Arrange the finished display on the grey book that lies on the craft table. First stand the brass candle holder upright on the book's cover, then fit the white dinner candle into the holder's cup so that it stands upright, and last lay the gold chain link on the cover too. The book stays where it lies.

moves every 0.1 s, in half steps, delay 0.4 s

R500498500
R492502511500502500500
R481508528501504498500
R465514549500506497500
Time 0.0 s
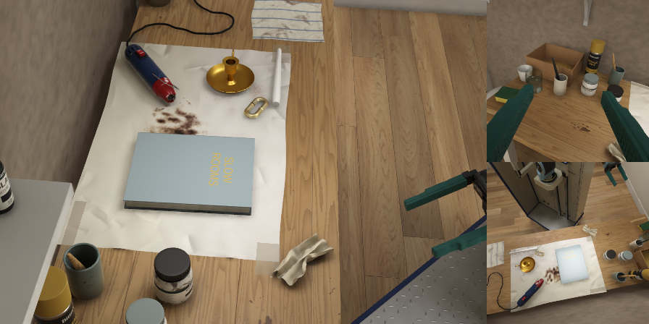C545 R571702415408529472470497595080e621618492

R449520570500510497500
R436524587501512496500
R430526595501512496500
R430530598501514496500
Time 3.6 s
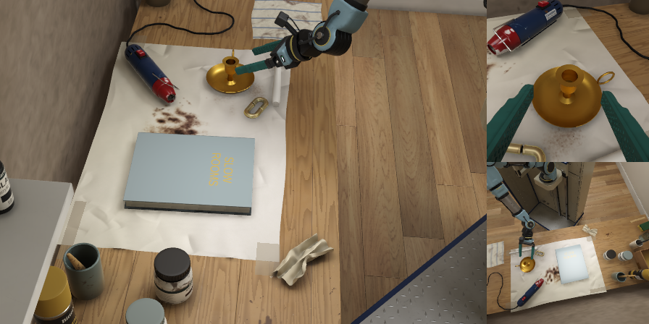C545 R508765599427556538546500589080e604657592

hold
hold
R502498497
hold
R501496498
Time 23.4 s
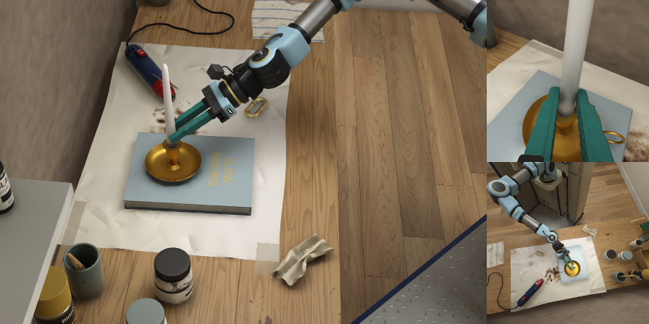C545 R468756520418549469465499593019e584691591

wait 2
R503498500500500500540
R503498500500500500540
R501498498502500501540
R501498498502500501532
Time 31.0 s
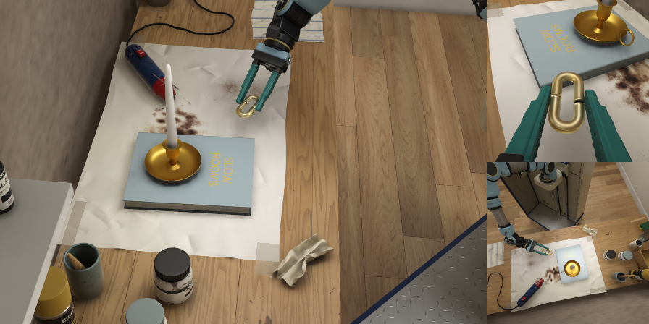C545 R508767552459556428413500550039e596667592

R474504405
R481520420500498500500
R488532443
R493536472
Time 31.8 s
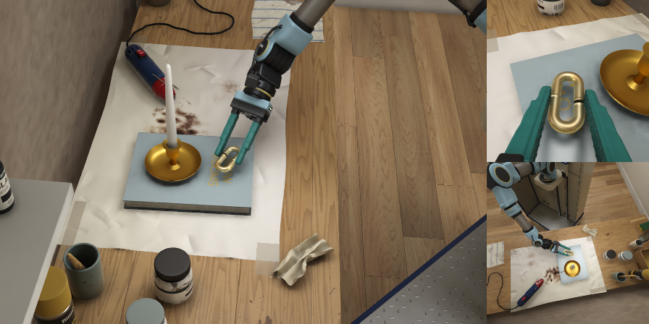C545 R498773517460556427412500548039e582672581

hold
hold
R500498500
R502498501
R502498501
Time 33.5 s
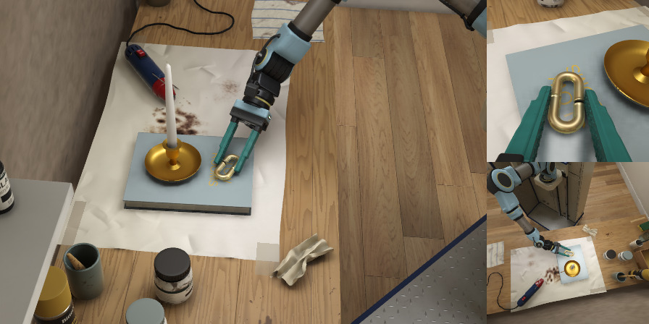C545 R498777517460555427412500548039e581676583

hold
hold
hold
R500498500
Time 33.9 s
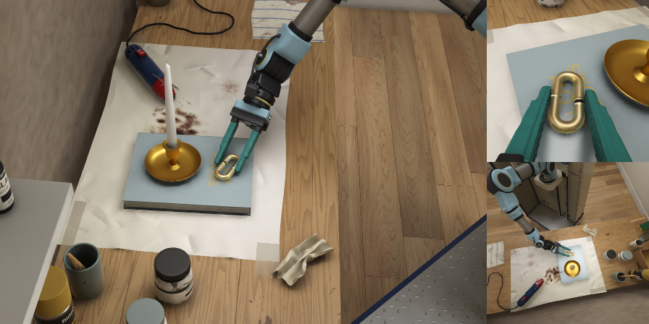C545 R498777517460556427412500548039e581676582

R500498500500500500521
hold
hold
hold
hold
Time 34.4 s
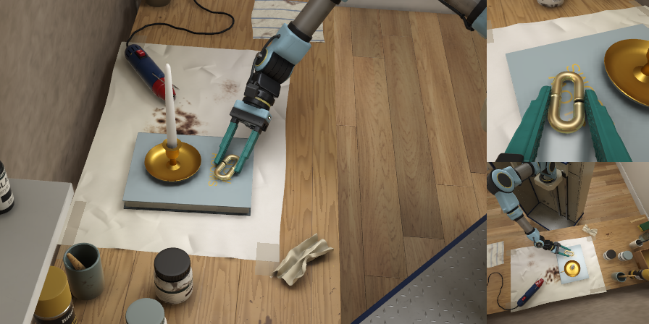C545 R498777517460556427412500548039e581676582

hold
hold
hold
hold
R503488502
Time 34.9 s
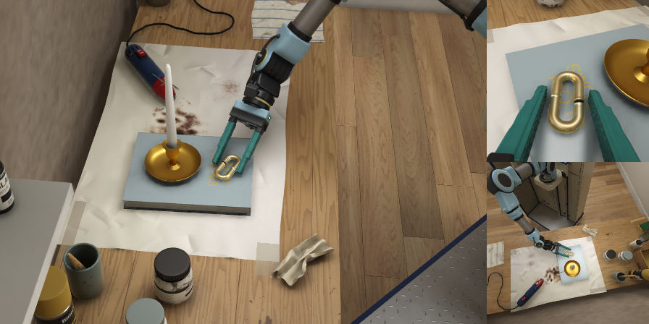C545 R498777517460556427412500548058e581676582

R507472508
R517456518
R529444527
R540436536
R550434540
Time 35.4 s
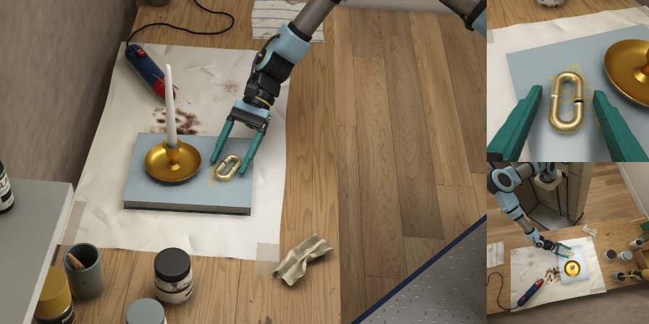C545 R499775518460556427412500548060e582673582

R551442539
R544450534
R536462525
R527472518
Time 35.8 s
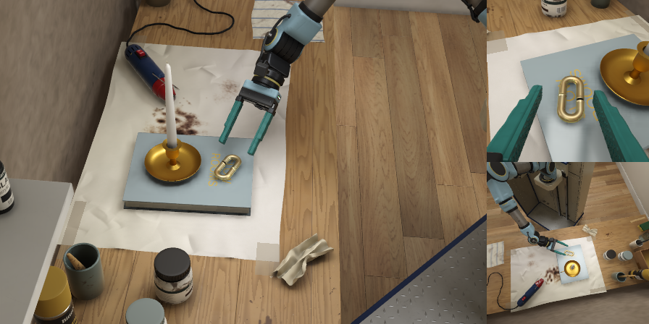C545 R506763524460556427413500548060e592660584

R516482512e520488507
Re510498507
hold
hold
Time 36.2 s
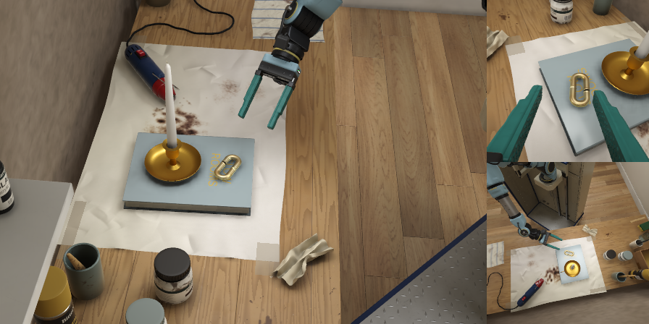C545 R515753531460556427412500548060e601651584

R500498500
hold
hold
hold
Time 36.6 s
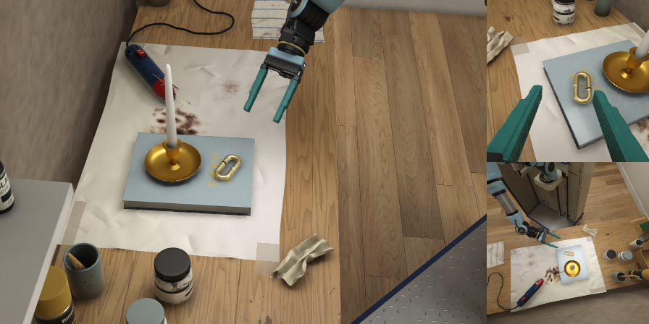C545 R516752532460556427412500548060e602651585

hold
hold
hold
hold
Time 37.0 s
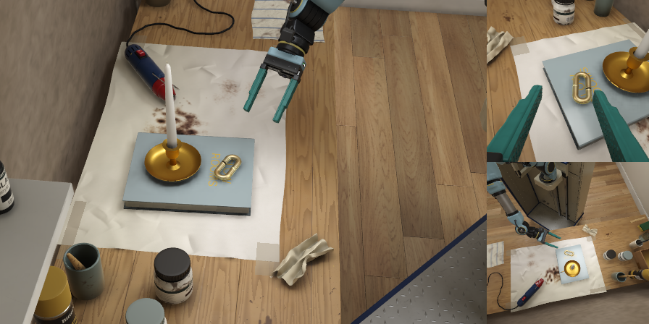C545 R516752532460556427412500548060e602651585

hold
hold
hold
hold
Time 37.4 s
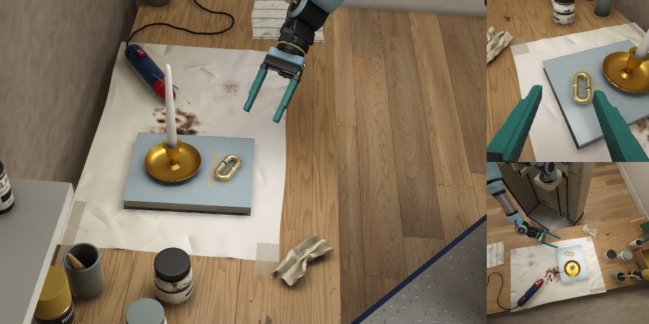C545 R516752532460556427412500548060e602651585

done
